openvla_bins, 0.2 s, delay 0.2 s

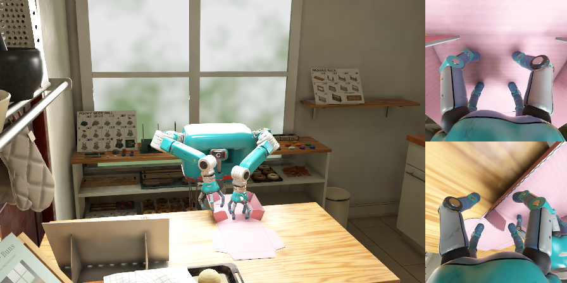R -1 311 1936, 11 98 18, 99 -12 2, 73, tips 0 -43 123, 44 0 123, 0 43 123, -43 0 123. L 129 361 1990, -2 96 26, -59 20 -78, 73, tips 0 43 123, 43 0 123, 0 -43 123, -43 0 123. Base. Camera 891, 2 -96 -27

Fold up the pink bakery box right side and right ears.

124 120 141 135 140 124 173 128 120 128 134 128 128 128 136 128 121 128 128 128 123 126 128 128 128 179 128 136 128 137 128 128 128 119 128 118 128 127 128 128 128
